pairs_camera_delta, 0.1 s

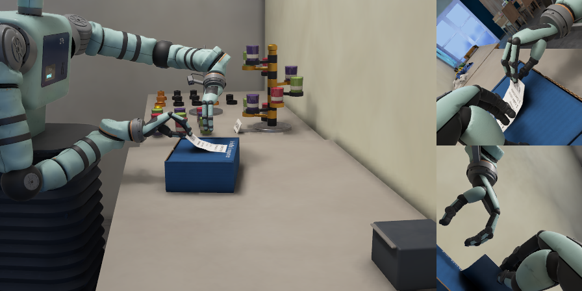R -82 -30 1525, 87 49 5, 48 -84 -26, 0, tips 12 37 103, 17 43 105, 3 44 105. L -26 -55 1604, 1 99 15, 9 -15 98, 36, tips 13 -15 105, 18 -64 105, 3 -63 105. Base. Camera 464, -2 -97 -25

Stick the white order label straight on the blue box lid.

R: position x=-4 y=+12 z=+4 rotation rx=+0.0 ry=-0.1 rz=+0.1 thumb thumb_x=+6 thumb_y=+27 thumb_z=-16 index index_x=-2 index_y=-23 index_z=-14 middle middle_x=+1 middle_y=-12 middle_z=-7 | L: position x=+1 y=+3 z=-2 rotation rx=+1.1 ry=+0.0 rz=-0.2 grip=-1 thumb thumb_x=+0 thumb_y=+0 thumb_z=+0 index index_x=+0 index_y=+0 index_z=+0 middle middle_x=+0 middle_y=+0 middle_z=+0 | base forward=+0 left=+0 turn_left=+0.0
